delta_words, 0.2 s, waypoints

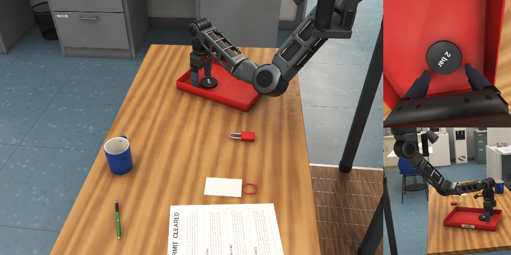R 7 850 1341, -1 100 0, -55 0 -83, 85. Camera 872, -3 64 77, 100 4 0

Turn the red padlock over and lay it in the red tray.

R right 0 tipaway 0
